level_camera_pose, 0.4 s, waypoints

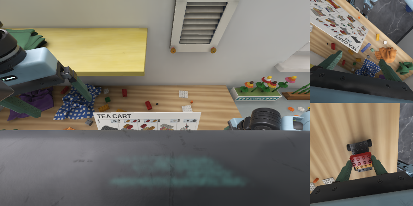R 363 529 135, -1 100 0, 1 0 -100, 57. L -233 219 140, 1 100 0, -92 1 -40, 110. Base. Head 0 57. Camera 621, 0 84 54, 100 0 0
R591632284499600500501500400057 L442555285501600500408501460110 B500500500 E500500

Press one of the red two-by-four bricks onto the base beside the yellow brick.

R591632284499600500500500400042 L442555285500600501408501460110 E500499
